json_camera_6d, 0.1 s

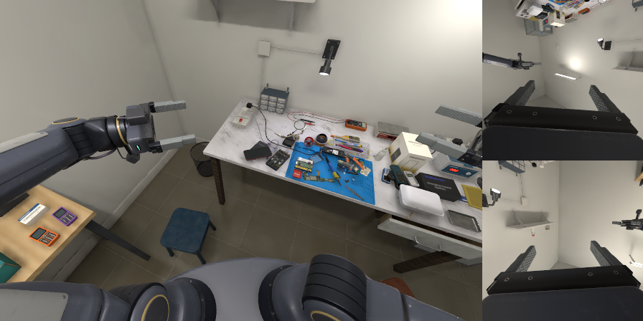R 434 -82 408, -67 -52 53, -73 59 -34, 110. L -135 -95 439, 93 -22 28, -34 -79 51, 110. Base. Head -6 50. Camera 827, 0 -64 -77
{"right": {"position": [0.434, -0.082, 0.408], "rotation": [0.135, 0.614, 0.778, -0.727, 0.595, -0.343], "gripper": 0.110}, "left": {"position": [-0.135, -0.095, 0.439], "rotation": [-0.108, 0.569, 0.815, -0.340, -0.792, 0.508], "gripper": 0.110}, "base": [0.000, 0.000, 0.000], "head": [-0.104, 0.872]}

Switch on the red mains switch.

{"right": {"position": [0.435, -0.083, 0.408], "rotation": [0.135, 0.613, 0.778, -0.727, 0.595, -0.343], "gripper": 0.110}, "left": {"position": [-0.134, -0.096, 0.440], "rotation": [-0.108, 0.569, 0.815, -0.340, -0.792, 0.508], "gripper": 0.110}, "base": [0.024, -0.011, -0.111], "head": [-0.106, 0.870]}
